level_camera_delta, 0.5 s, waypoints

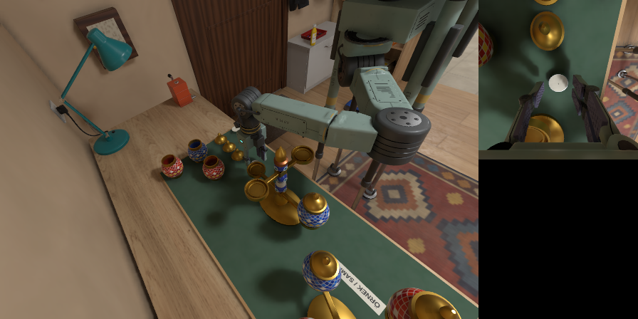R -28 609 528, 0 100 0, 80 0 60, 51. Base. Camera 664, -11 75 65, 99 14 0

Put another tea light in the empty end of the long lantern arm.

R500518500500500500500 B500500500
